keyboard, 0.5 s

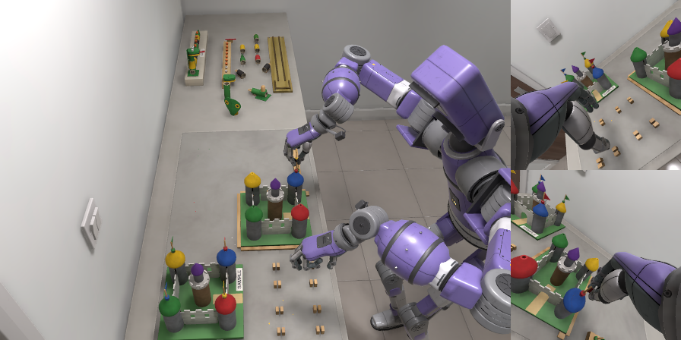R 117 946 1021, -5 100 2, -100 -5 -4, 0, tips 15 41 125, 24 54 126, 6 53 126, -10 41 61. L 138 957 640, 0 100 0, 100 0 -7, 63, tips 15 -8 124, 23 -86 125, 6 -86 125, -10 -40 66. Base. Camera 1976, -1 69 72, 100 2 0

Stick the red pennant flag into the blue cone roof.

R> f1 z2 thumb 0 -9 2 index 1 6 1 middle 0 6 2
